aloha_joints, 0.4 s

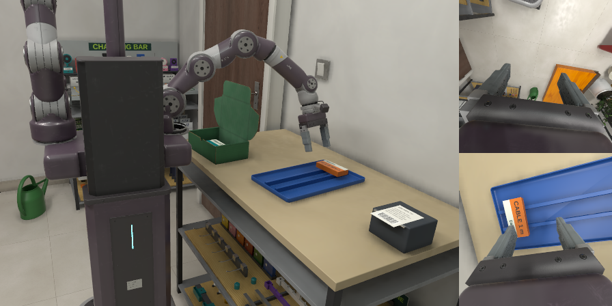R joints 105 41 8 79 -25 43 -97, -142 -683 119, -33 -12 -94, -16 98 -7, 79. L joints -1 -14 17 130 -2 39 6, 318 189 195, 14 2 -99, -7 100 1, 94. Torso joints 692. Base. Camera -1203 133 544, 86 -38 -34, -39 -92 4
[-0.011, -0.239, 0.294, 2.271, -0.033, 0.673, 0.107, 1.00, 1.839, 0.712, 0.132, 1.373, -0.433, 0.754, -1.695, 0.84, 0.692, 0.000, 0.000, 0.000]

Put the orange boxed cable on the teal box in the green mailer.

[-0.008, -0.239, 0.294, 2.272, -0.035, 0.670, 0.105, 1.00, 1.823, 1.002, 0.045, 1.038, -0.423, 0.853, -1.721, 0.84, 0.692, 0.000, 0.000, 0.001]
